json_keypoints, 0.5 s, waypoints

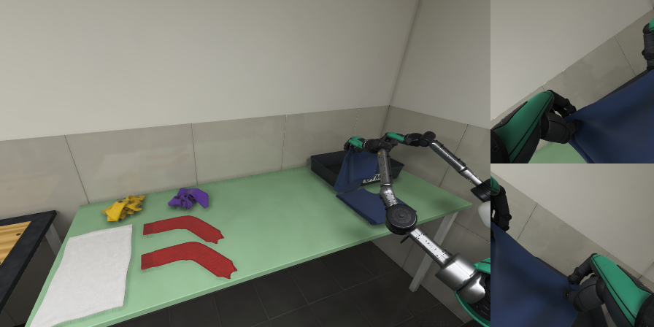R 843 -99 287, 52 13 -84, 85 5 53, 3, tips 16 32 124, 22 50 126, 7 50 126, -13 47 122, -28 49 109. L 843 101 290, 53 -12 -84, -84 3 -53, 1, tips 19 -45 121, 24 -62 127, 3 -60 127, -13 -53 122, -27 -53 110. Base. Camera -21 1026 774, 84 -31 -45, -34 -94 1
{"right": {"points": [780.5, -115.1, 388.5, 832.9, -99.7, 281.0, 852.5, -98.5, 293.2], "thumb": [16.5, 31.6, 123.8], "index": [22.0, 49.9, 125.5], "middle": [6.9, 49.6, 126.1], "ring": [-12.7, 47.1, 122.2], "little": [-27.9, 48.9, 109.2]}, "left": {"points": [780.1, 115.4, 390.9, 834.5, 101.3, 284.4, 852.3, 100.6, 295.6], "thumb": [19.1, -45.0, 121.2], "index": [23.5, -62.2, 126.5], "middle": [2.9, -59.9, 126.8], "ring": [-12.7, -52.5, 122.0], "little": [-27.3, -53.4, 109.5]}, "base": [0.0, 0.0, 0.000]}

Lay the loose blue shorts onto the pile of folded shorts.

{"right": {"points": [741.7, -116.8, 342.8, 799.9, -100.5, 238.7, 816.4, -99.6, 249.9], "thumb": [19.3, 67.7, 106.9], "index": [17.9, 28.1, 114.0], "middle": [5.2, 39.2, 119.4], "ring": [-12.6, 47.6, 121.9], "little": [-27.8, 48.9, 109.2]}, "left": {"points": [742.2, 116.0, 345.8, 801.0, 101.4, 241.8, 817.7, 100.8, 253.3], "thumb": [19.5, -69.4, 108.0], "index": [19.8, -37.9, 116.3], "middle": [4.2, -46.7, 120.4], "ring": [-12.8, -52.0, 122.0]}}
